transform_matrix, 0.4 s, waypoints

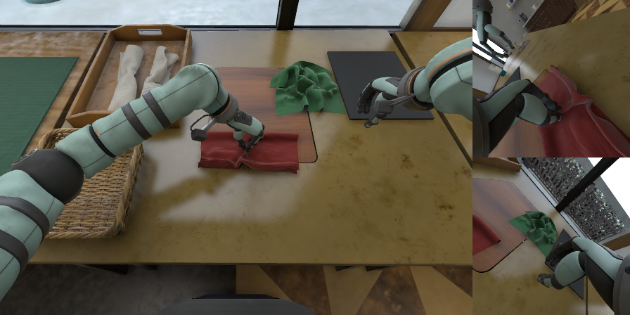R 536 -271 122, -1 0 -100, 100 0 -1, 25, tips 13 20 104, 18 58 105, 3 58 105. L 531 -31 16, -1 -2 -100, 4 100 -2, 0, tips 12 -29 105, 19 -39 104, 3 -41 105. Base. Head 0 43. Camera 208 -1 487, 53 0 -85, 0 -100 0
right matrix: 0.005 1.000 -0.006 0.536 1.000 -0.005 0.005 -0.271 0.005 -0.006 -1.000 0.122; gripper: 0.025; thumb: 0.013 0.020 0.104; index: 0.018 0.058 0.105; middle: 0.003 0.058 0.105
left matrix: -0.999 0.041 -0.008 0.531 0.041 0.999 -0.022 -0.031 0.007 -0.023 -1.000 0.016; gripper: 0.000; thumb: 0.012 -0.029 0.105; index: 0.019 -0.039 0.104; middle: 0.003 -0.041 0.105
base: 0.000 0.000 0.000
head: 0.000 0.752

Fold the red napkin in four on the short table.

right matrix: 0.005 1.000 -0.005 0.536 1.000 -0.005 0.005 -0.271 0.004 -0.005 -1.000 0.122; middle: 0.004 0.059 0.105
left matrix: -0.999 0.040 0.000 0.531 0.040 0.999 -0.006 -0.031 0.000 -0.006 -1.000 0.042; thumb: 0.014 -0.046 0.099; index: 0.017 -0.031 0.101; middle: 0.004 -0.036 0.103
